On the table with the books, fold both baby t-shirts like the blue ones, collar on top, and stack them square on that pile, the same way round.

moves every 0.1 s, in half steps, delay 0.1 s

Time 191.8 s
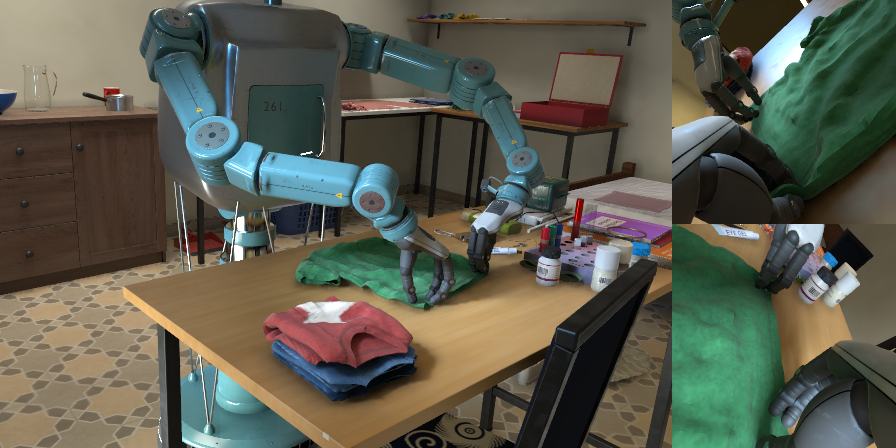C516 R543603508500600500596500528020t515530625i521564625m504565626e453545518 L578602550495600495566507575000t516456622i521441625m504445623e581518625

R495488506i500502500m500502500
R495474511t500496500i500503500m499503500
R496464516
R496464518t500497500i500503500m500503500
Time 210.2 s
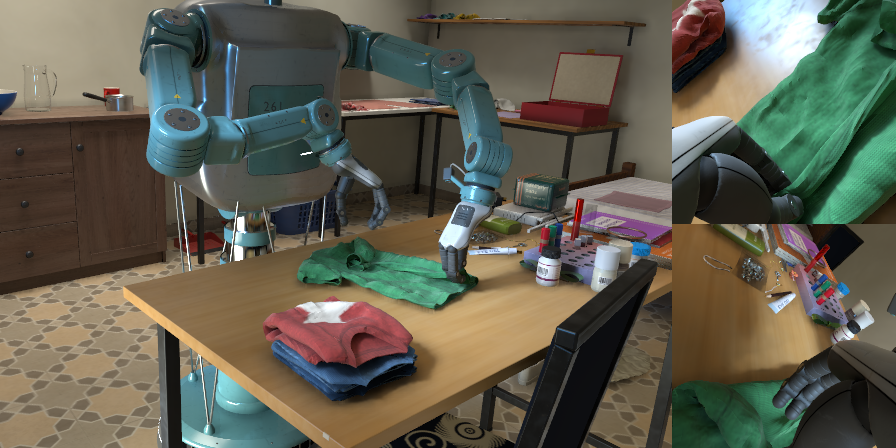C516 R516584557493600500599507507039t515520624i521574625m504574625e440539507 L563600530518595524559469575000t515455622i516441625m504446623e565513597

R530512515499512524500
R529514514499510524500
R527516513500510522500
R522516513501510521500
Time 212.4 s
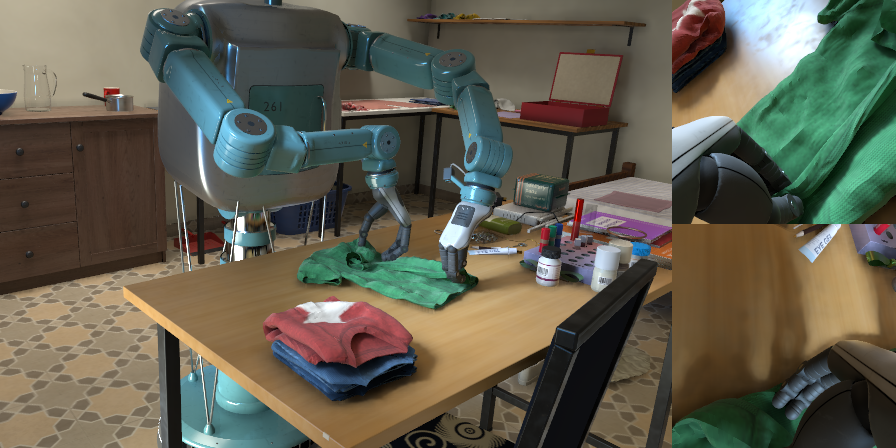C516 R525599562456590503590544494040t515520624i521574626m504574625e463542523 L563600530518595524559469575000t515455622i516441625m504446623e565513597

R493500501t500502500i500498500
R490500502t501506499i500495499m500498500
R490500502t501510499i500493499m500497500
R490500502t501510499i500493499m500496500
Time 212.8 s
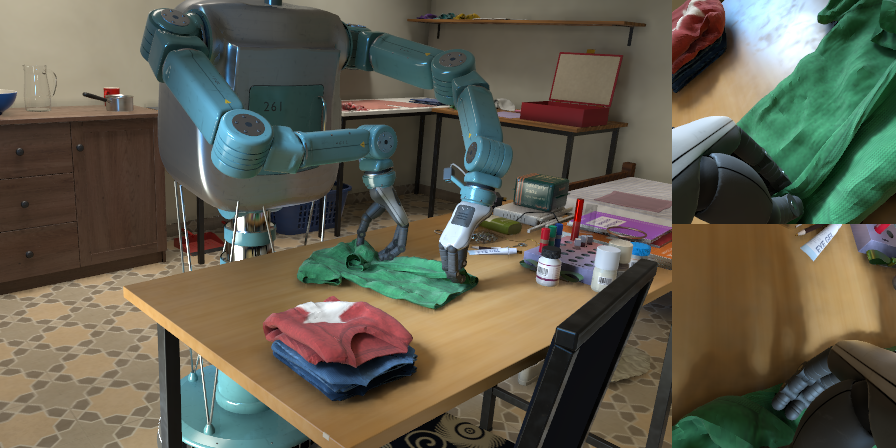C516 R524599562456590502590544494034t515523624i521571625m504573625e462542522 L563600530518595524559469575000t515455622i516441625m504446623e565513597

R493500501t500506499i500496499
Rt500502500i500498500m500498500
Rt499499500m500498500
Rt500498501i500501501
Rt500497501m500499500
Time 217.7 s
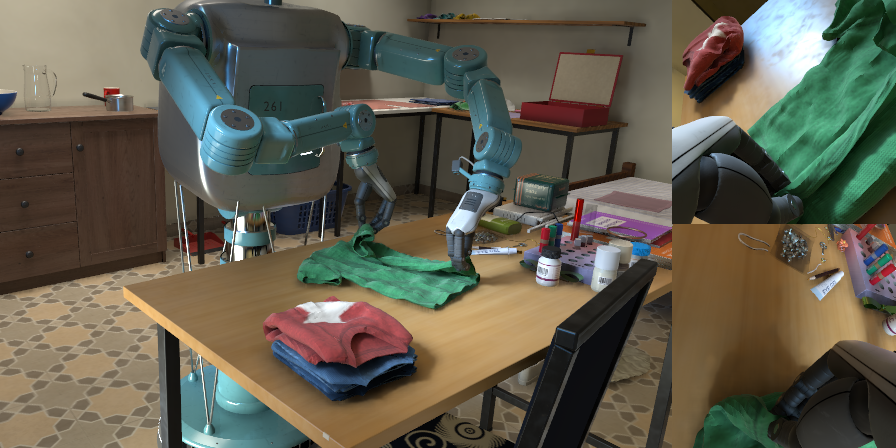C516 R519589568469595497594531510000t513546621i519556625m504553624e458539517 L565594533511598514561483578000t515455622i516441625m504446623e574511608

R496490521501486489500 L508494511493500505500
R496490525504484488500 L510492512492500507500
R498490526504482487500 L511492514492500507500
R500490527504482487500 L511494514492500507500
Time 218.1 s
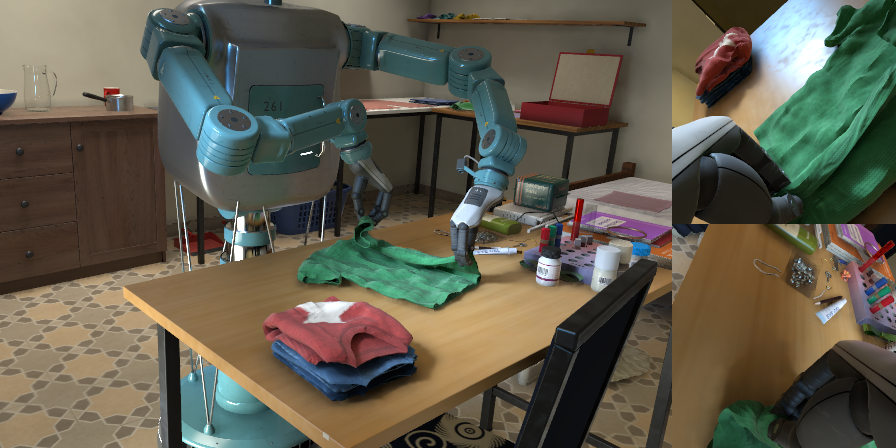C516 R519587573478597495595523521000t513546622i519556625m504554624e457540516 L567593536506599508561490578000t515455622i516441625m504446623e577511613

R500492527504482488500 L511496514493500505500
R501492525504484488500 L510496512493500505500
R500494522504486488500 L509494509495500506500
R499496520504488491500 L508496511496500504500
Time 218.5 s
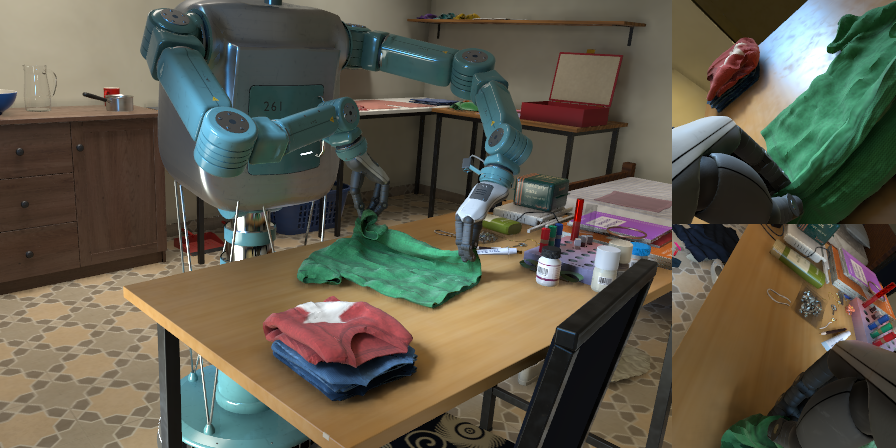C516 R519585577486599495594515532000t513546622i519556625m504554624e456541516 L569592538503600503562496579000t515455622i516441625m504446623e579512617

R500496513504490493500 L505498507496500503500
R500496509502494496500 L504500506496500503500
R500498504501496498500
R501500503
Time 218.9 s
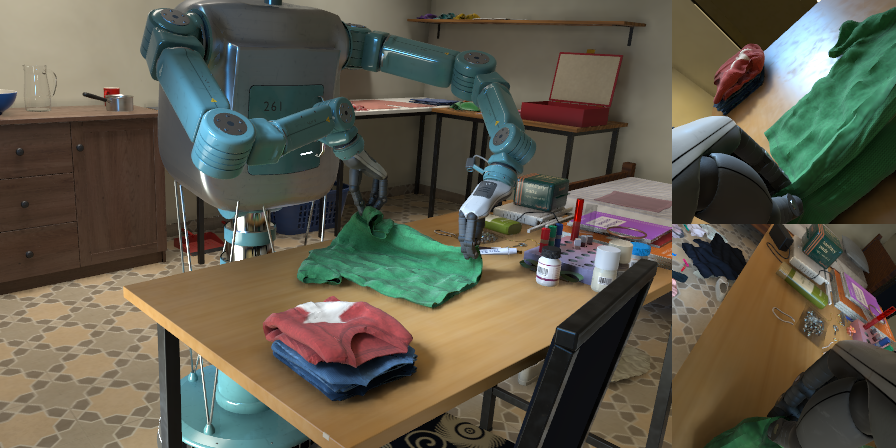C516 R519584581492600497592509539000t513546622i519556625m504554624e455541516 L570591540500600500562500579000t515455622i516441625m504446623e580513621

hold
hold
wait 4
R498502499 L499500497501500498500
R496504496 L497500496503500499500
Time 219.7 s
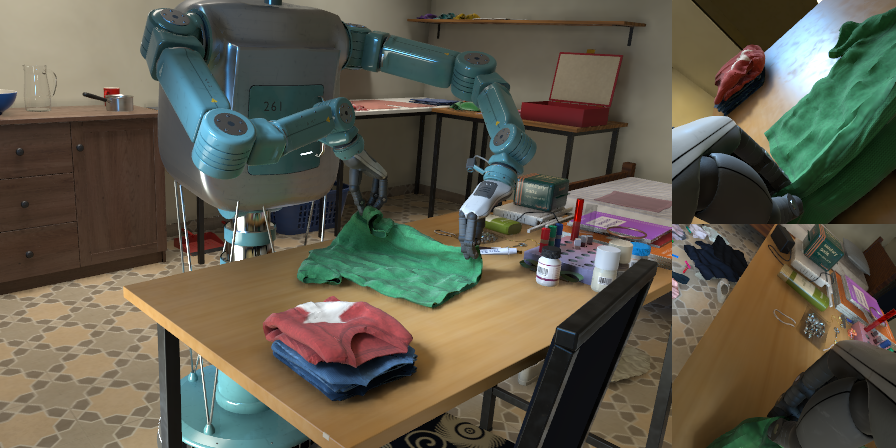C516 R519584581492600497591509539000t513546622i519556625m504554624e455541516 L570591539500600500562500579000t515455622i516441625m504446623e580513620

R492506494501502498500 L496502494504500497500
R491508491502502496500 L493504492506500496500
R487510489502502496500 L491504491508500493500
R486512488502502496500 L490504488508500493500
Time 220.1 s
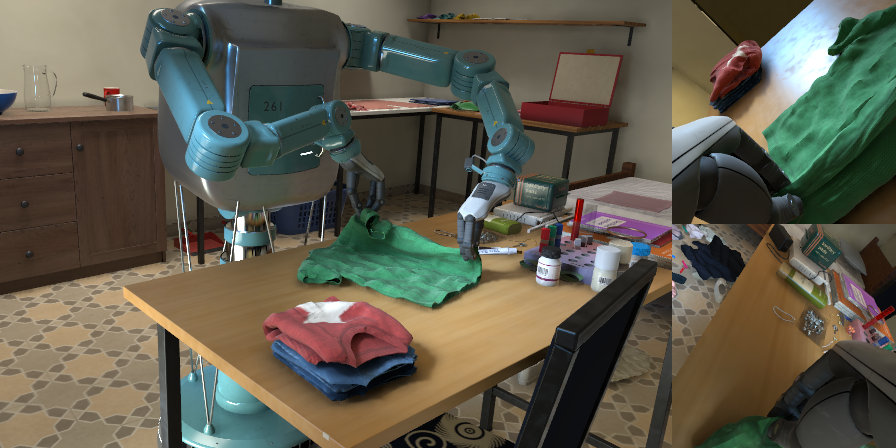C516 R518586579494600498592507538000t513546622i519556625m504554624e452542515 L569592538503600504562495579000t515455622i516441625m504446623e579512617

R486514488502504496500 L491506487508500493500
R488516487500504496500 L491508487511500492500
R487516489501504494500 L492508489511500492500
R489516490503504495500 L492506489509500491500
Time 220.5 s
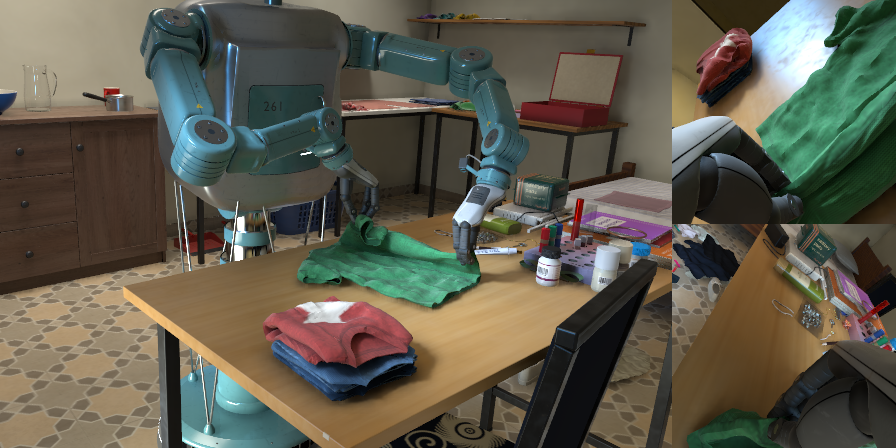C516 R515589577496600498593504536000t513546622i519556625m504554624e447544514 L567593536508599510561487578000t515455622i516441625m504446623e576511612

R491514491503504495500 L495506493508500493500
R494514495503504495500 L496506496507500495500
R496514498501506494500 L498508499507500495500
R499514502502508492500 L498508499507500495500
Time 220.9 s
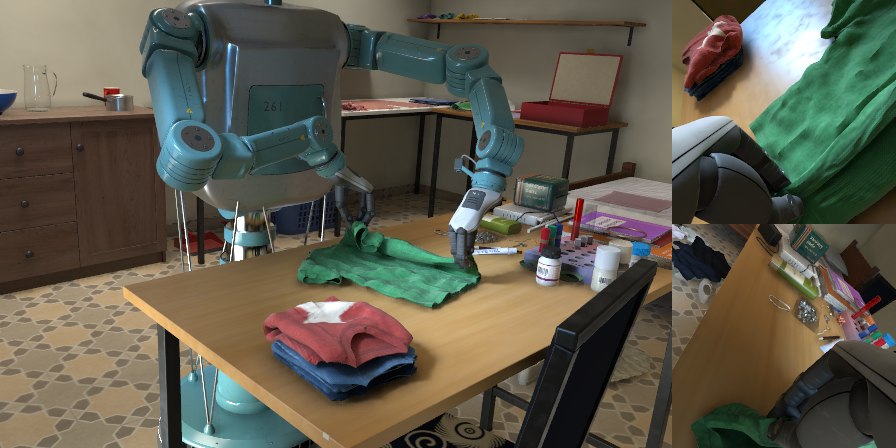C516 R514592575501600500595499532000t513546622i519556625m504553624e441547514 L566595535513598517560479577000t515455622i516441625m504446623e573510606

R500514500503512490500 L500510500507500495500
R500516500504514488500 L502510501507500495500
R501516503504516487500e473524513 L501512503507500495500
R501516503503518486500 L502512501505500494500
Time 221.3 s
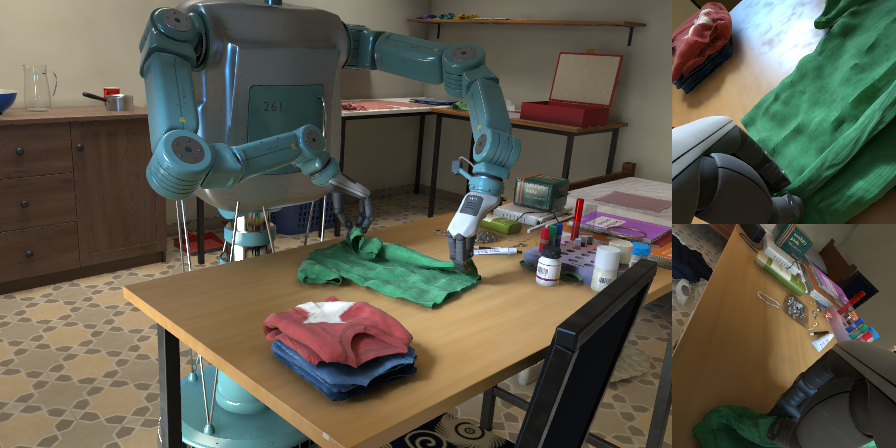C516 R514595576508600502597492524000t513546622i519556625m504553624e437551516 L567597535516596521559473576000t515455622i516441625m504446623e571510604

R501516503502518487500 L502512501504500496500
R501514503502516487500 L501510503506500496500
R501512503502516487500 L503510504506500496500
R502512501501514489500 L502508501
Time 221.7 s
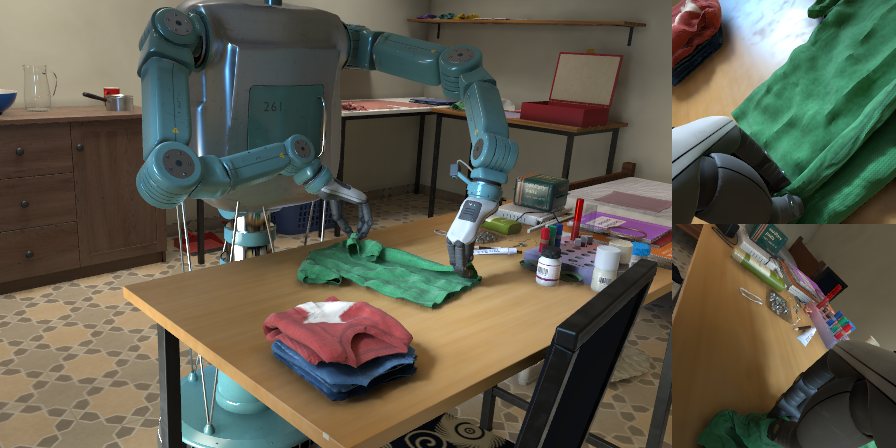C516 R515598576518598502598481511000t513546622i519556625m504553624e430558521 L567599536520595526558468574000t515455622i516441625m504447623e569511601

R502508501500510491500 L500506500502500496500
R501506503500506496500 L502504501
R499502502
hold
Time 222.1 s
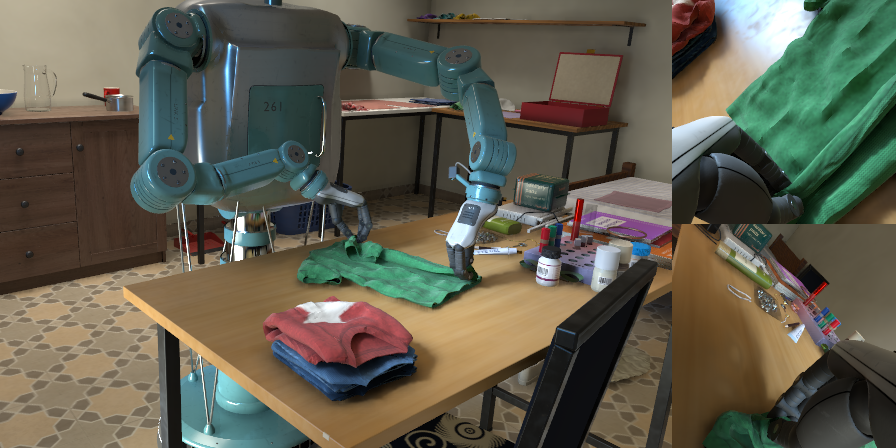C516 R515600577522598501597478506000t513546622i519556625m504553624e428560524 L568600536521594527558466574000t515455622i516441625m504447623e569511601

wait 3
R499502497501500498500 L498500499502500501500
R498502495
R494502490499500497500 L497500496
R492500489500500496500 L497500496501500498500
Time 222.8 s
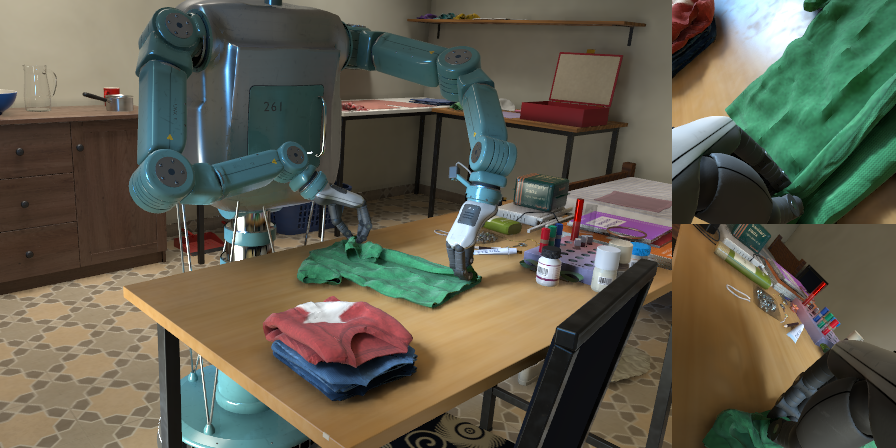C516 R515600576523597501597477506000t513546622i519556625m504553624e427560523 L567600536521594527558466574000t515455622i516441625m504447623e568512601

R491502487 L496502496
R491502487500500496500 L496500496504500497500
R491502487500500496500 L496500496
R491502487 L498500495
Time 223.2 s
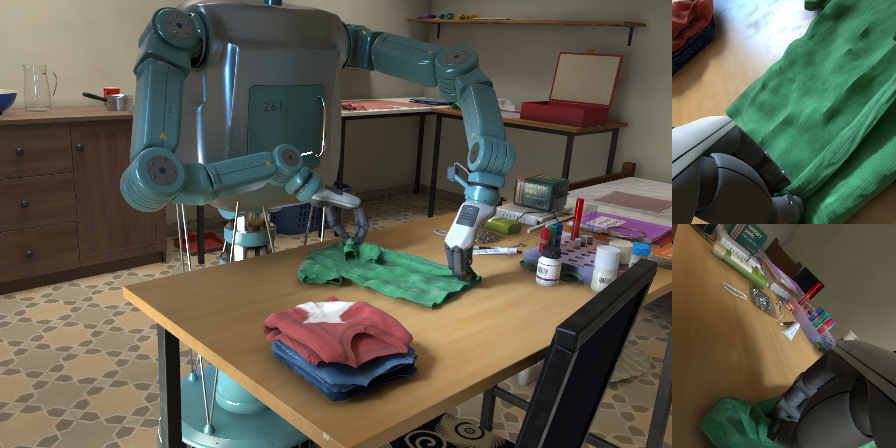C516 R513600573526597501596474506000t513546622i519556625m504553624e422559522 L567600535522593529558464573000t515455622i516441625m504447623e567512599

R494500490501500498500 L499502497501500498500e497510501
R497500492 L498502499e499510502
Le501506503
hold
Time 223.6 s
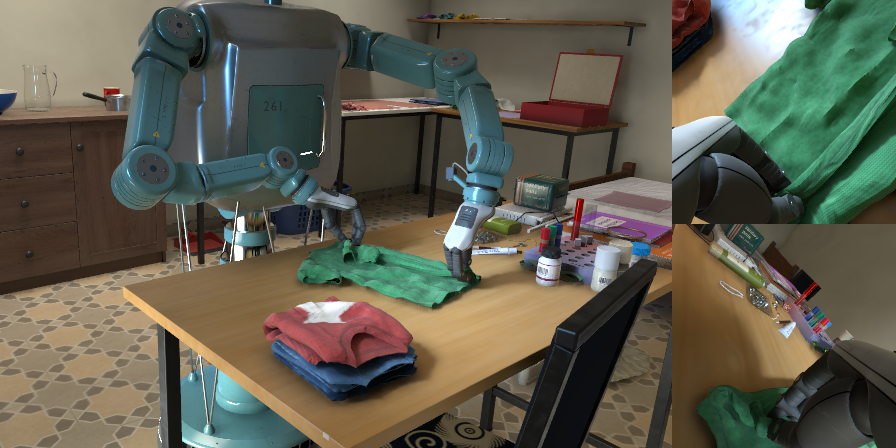C516 R512600571527596502596473506000t513546622i519556625m504553624e420558521 L566600535523593529557463573000t515455622i516441625m504447623e566513599

R500500500
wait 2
R498500499t505520491i501481492m501493497 L499500497t503482492i504518494m501502499
R496500498t503509497i502489496m501498499 L499498497499500502500t502484493i504516494
R495498497499498502500t502494501i502499499m501503500 L496498496496500503500t501490496i502513496m501500500
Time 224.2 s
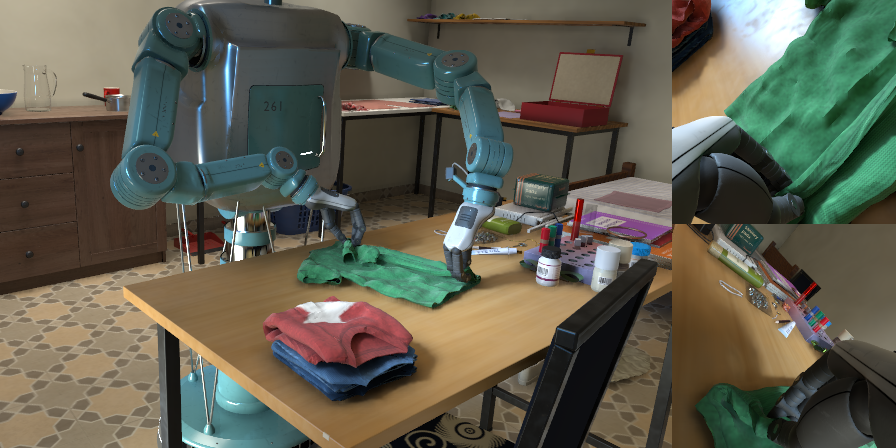C516 R511600571527596502596473506000t514546622i519556625m504553625e420558520 L566600534523593529557463573000t518456622i521441626m505446623e566514599

R492498498500496504500t501490502i502501500m500504501 L496498496494500504500t498501500i500505498m500497501
R490498497499494506500t501484502i500507499m500509500 L495498493493500505500t497512502i500497500m499492502
R491500496499494506500t501490502i500505501m500505501 L495498493493500505500t498510502i501499500m499495502
R491498496499494506500t500491501i500508500m500507500 L495498493493500505500t498516501i501492500m499491501
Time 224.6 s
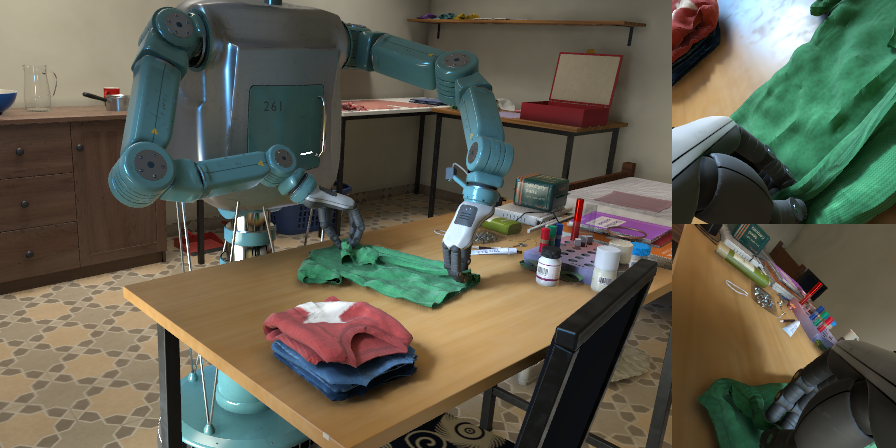C516 R510600570523597502597477509014t515532624i521561625m504561625e420556518 L565600533520595525558469575008t515464624i521440625m504440625e567514600

R488498496499494506500t500498500i500503500m500503500 L493500492493500505500t499505500i500498500m500498500
R487498496499494506500t500495500i500506500m500506500 L493500492492500507500t500507500i500494500m500494500
R487500496499494506500t500499500i500501500m500502500 L493500492492500507500t500501500i500498500m500498500
R487500496499494506500t500494500i500506500m500506500 L494498490493500505500t500507500i500493500m500493500
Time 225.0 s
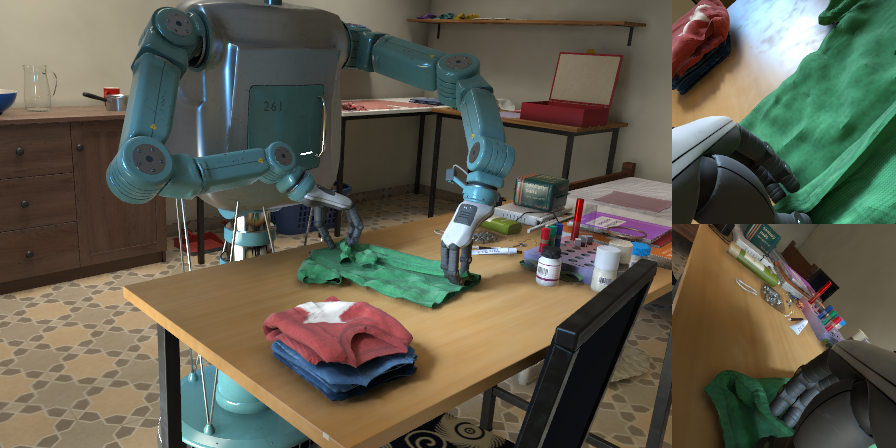C516 R507600569520598502597480513023t515528624i521566625m504566625e420554516 L563600531516597520560475576021t515471624i521435625m504436625e568515601

R485500495500494509500t500498500i500502500m500502500 L492498489493500505500t500502500i500498500m500498500
R483500494500492509500t500493500i500506500m500506500 L490498488492500507500t500507500i500493500m500493500
R483500494498492508500t500498500i500501500m500501500e503478481 L492500489492500507500t501502500i500498500m500498500
R486498493499492506500t500495500i500505500m500505500 L490500488493500505500t501505500i500495500m500494500
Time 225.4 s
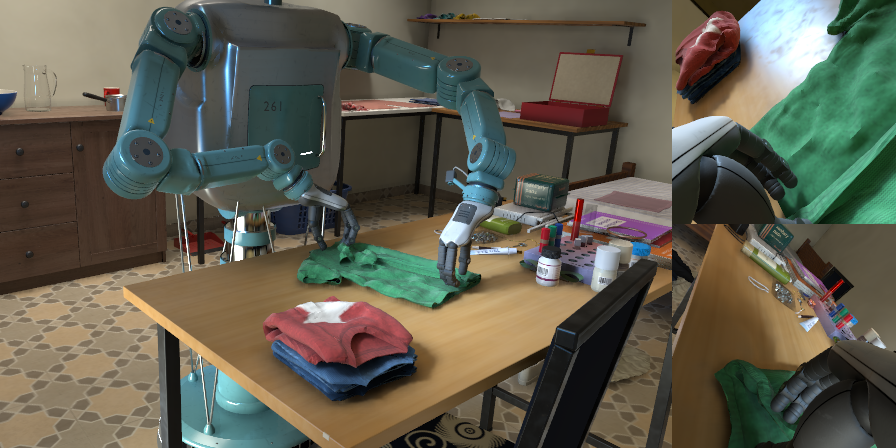C516 R503600568513599502597487519033t515523625i521571625m504571625e420550512 L561600528511598514561482578033t515477624i521429625m504429625e568517602

R487498491499492506500t500498500i500502500m500502500 L490500488493500505500t500502500i500498500m500498500
R487498489499490506500t500496500i500504500m500504500 L489498486493500505500t500504500i500497500m500497500
R489494486497488505500t500498500i500502500m500501500 L489494486494500504500i500498500m500498500
R492488480497484505500t500498500i500502500m500502500 L486492484496500504500i500498500
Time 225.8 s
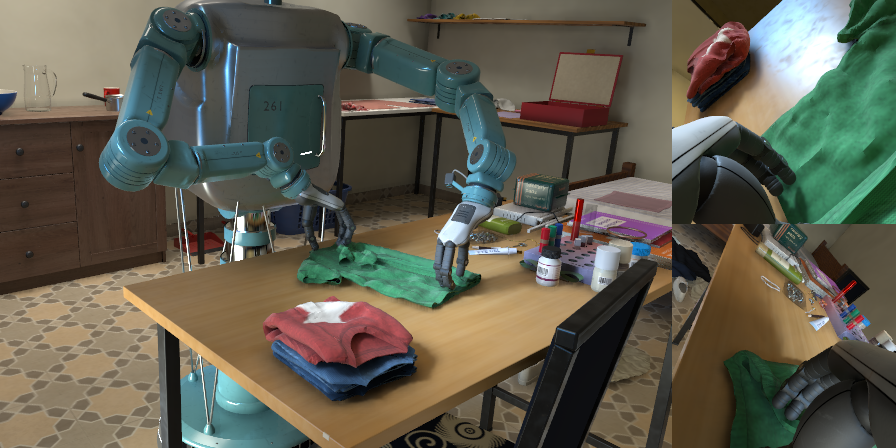C516 R501599566509600502596490525039t515520624i521574625m504574625e420547510 L559599526508599510561488578039t515480624i521426625m504426625e568518602

R493484479499482506500t500498500 L486488484496500504500t500502500i500498500m500498500
R494480477499480506500i500501500 L487486482493500505500
R495478475497480505500i500501500m500501500 L485482481493500505500
R495476475497480505500 L485482481496500504500
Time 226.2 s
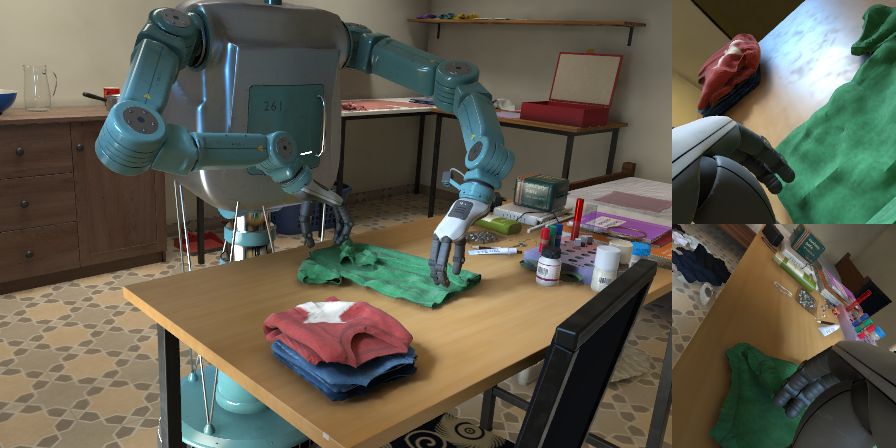C516 R499595561505600501592495540043t515518624i521576625m504576625e421536503 L556596521504600505561494579043t515482624i521424625m504424625e567518601

R496476473498480504500t500499500i500501500m500501500 L487480482496500504500t500501500
R498476477500480504500 L487482482496500504500
R498478477498482504500 L487484485496500503500
R499480479498484504500 L488486487496500503500
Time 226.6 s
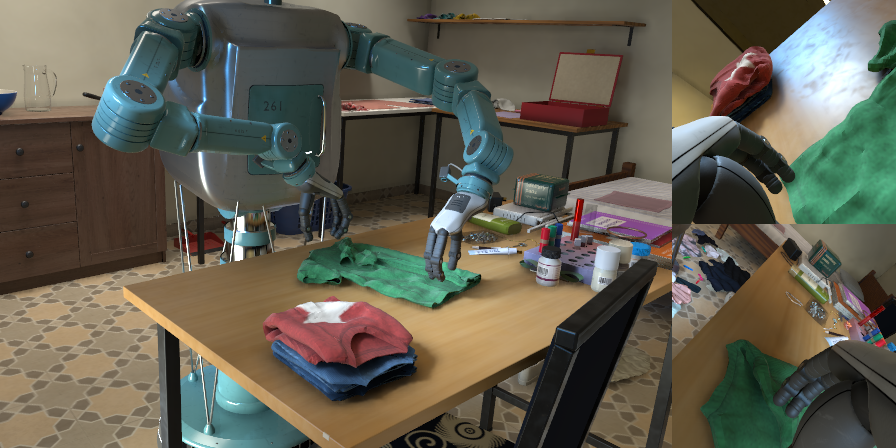C516 R498590556502600501585498552044t515517624i521576625m504576625e422526499 L553592518501600502562498579044t515483624i521424625m504424625e566518600

R497484483498486504500 L492486489496500503500i500499500m500499500
R499488488499490502500 L495490493
R499492493499494502500 L496494494
hold
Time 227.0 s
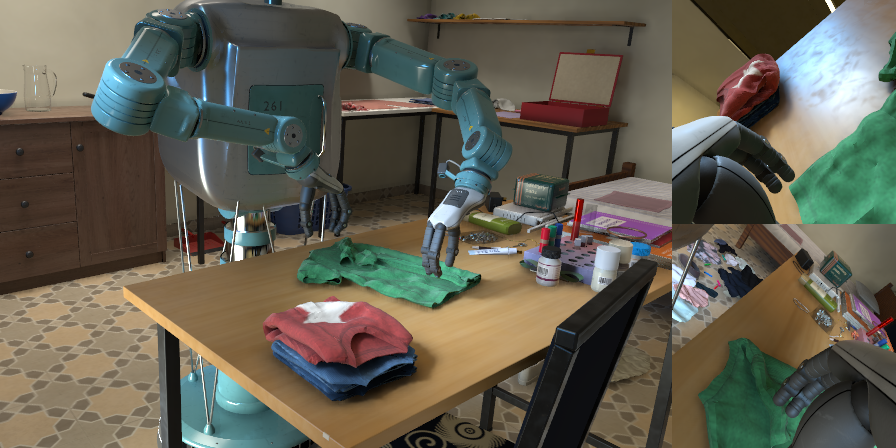C516 R498587553500600500581500559044t515517624i521576625m504576625e423521497 L551590516500600501562500579045t515483624i521423625m504423625e565517599

hold
hold
R501500494500496500500 L498500499
R501500489500492500500 L496500496498498499500
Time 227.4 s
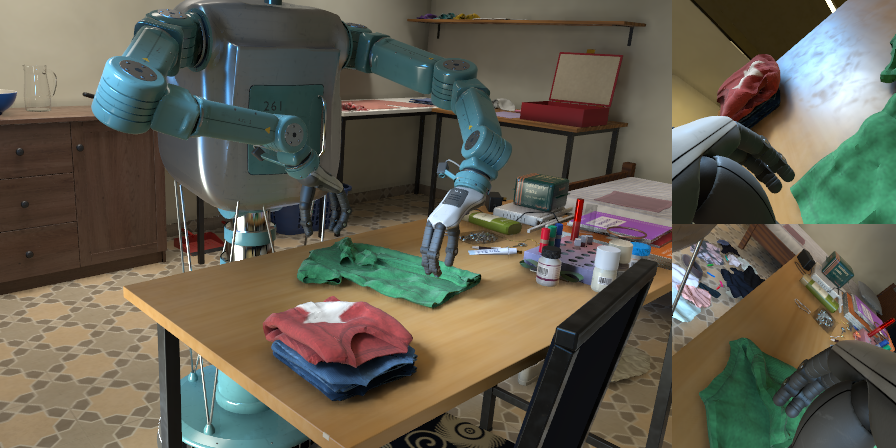C516 R498587553500600500580500560044t515517624i521576625m504576625e423520497 L551590516500600501562500579045t515483624i521423625m504423625e565517599

R499502479500488500500 L493500492
R498504472500484500500e501474494 L490502488500496500500
R498504463500480500500 L487504485500494500500
R501504458500476500500 L486504484500494500500
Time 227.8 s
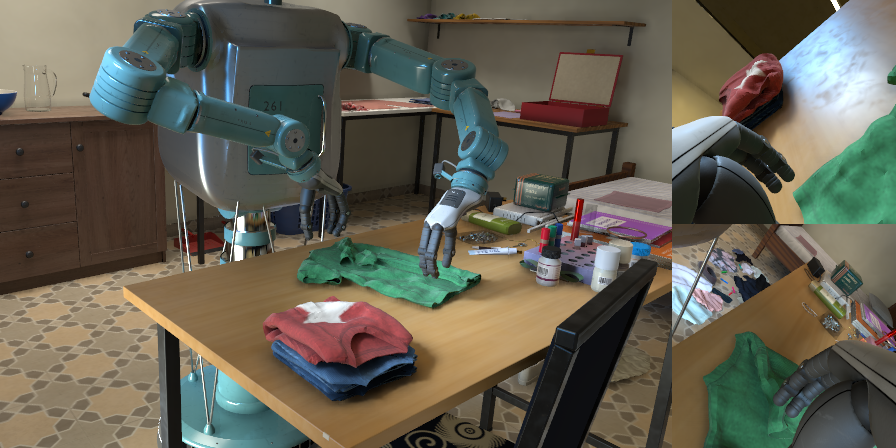C516 R497588547500600500573500568044t515517624i521576625m504576625e423516496 L549590513500600500559500581045t515483624i521423625m504423625e564517597

R500504455500472500500 L487504482500494500500
R499506453500470500500 L483506480500494500500
R497506452500470500500 L483508480500492500500
R498506454500470500500 L485506481500492500500
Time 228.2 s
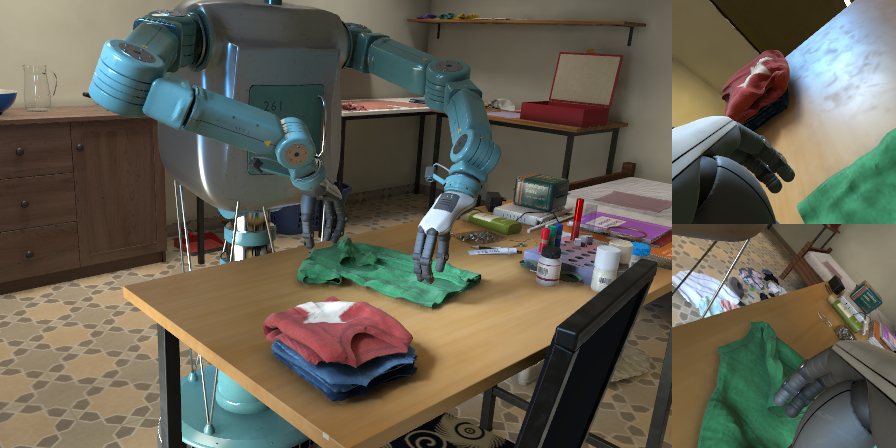C516 R497589537500600500558500582044t515517624i521576625m504576625e423515495 L546592509500600500555500583045t515483624i521423625m504423625e560518594

R499508457500472500500 L487506482500492500500
R499508462500474500500 L487508485500494500500
R498508468500478500500 L490510488500494500500
R499510475498482499500 L492510489
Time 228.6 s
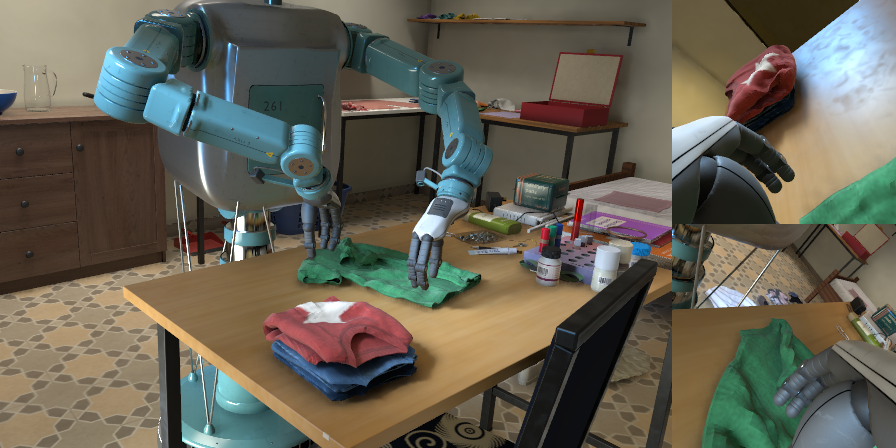C516 R497590529500600501541499591044t515517624i521576625m504576625e425517496 L543593506500600500551500586045t515483624i521423625m504423625e557519591

R500516482498486499500 L495512493500496500500
R498522486500488500500 L494516495500496500500
R499528488499490502500 L497522496498496499500
R501532489499490502500e518510504 L497524496498496499500
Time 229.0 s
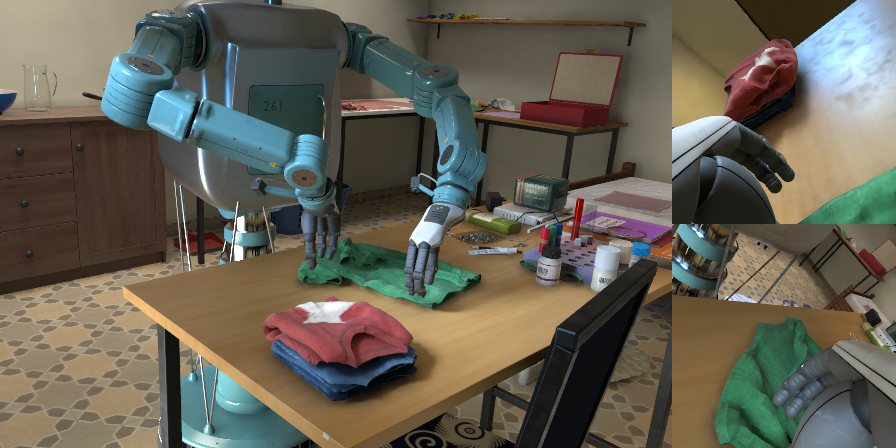C516 R497594526500600500533500595044t515517624i521576625m504576625e427520497 L542597505500600500549500587045t515483624i521423625m504423625e554521590

R499532493500492500500 L499524497500496500500
R500530496 L498522499
R499524497 L498518499
R501518498 L500514500
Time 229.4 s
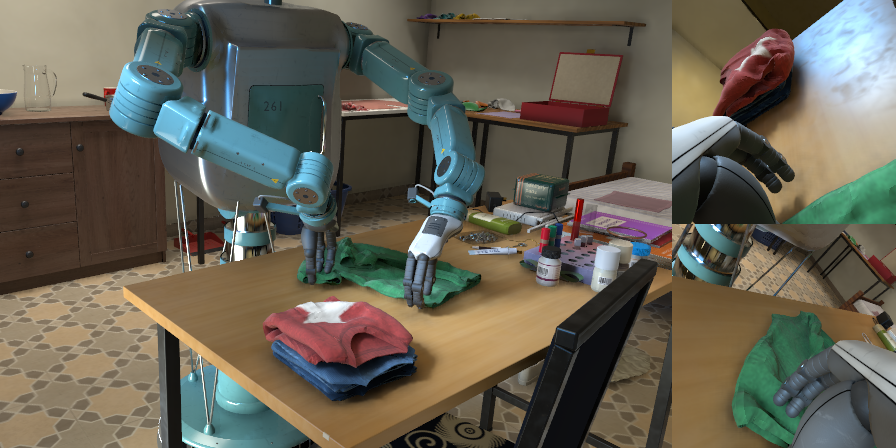C516 R497601525500600500529500596044t515517624i521576625m504576625e429523498 L542601504500600500547500588045t515483624i521423625m504423625e551525589

R500514500 L500512500
R500512500 L500510500
R500510500 L500506500e495514502
R500508500 L500506500
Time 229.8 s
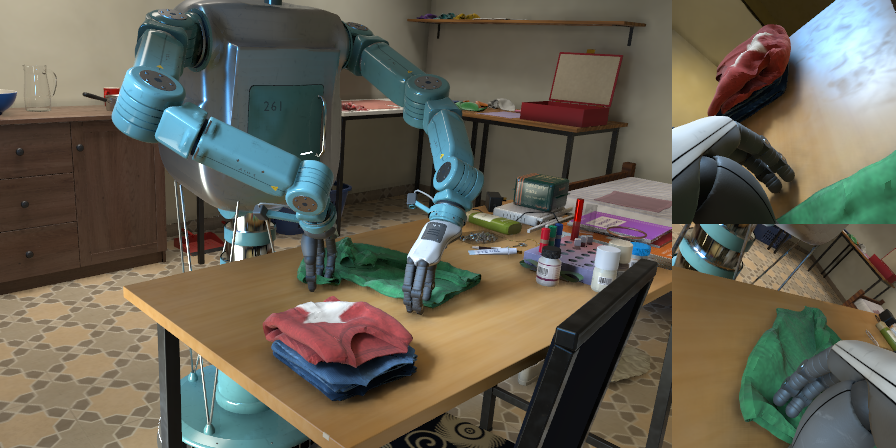C516 R497603525500600501529499596044t515517624i521576625m504576625e430524499 L542603504500600500547500588045t515483624i521423625m504423625e549527589

Rm500501500
hold
hold
R500506500t501503500i500499500m500500501 L502504501t501498500i500501500
R501506503t501508499i500496500m500498500 L503504504t501493500i500505500m500502500
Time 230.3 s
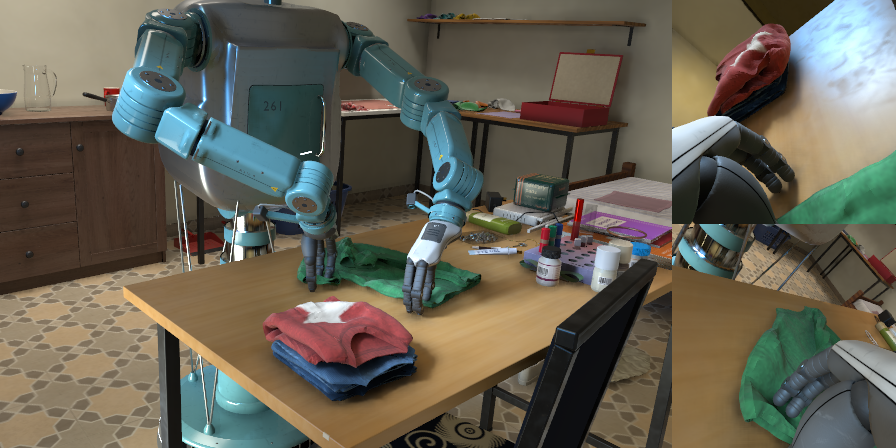C516 R497603525501600501529499596044t515517624i521576625m504576625e430525499 L542603504500600500547500588045t515483624i521423625m504423625e549527589

Rt500503500i500497500m500497500 Lt500496500i500504500m500504500
R501506503t500507499i499496500 L503504504t501492499i500505499
R499506502t501514497i499490498m500495499 Lt500499500i500502500m500501500
R499506502t500503500i500496500m500497500 L503504504t500496500i500504500m500505500
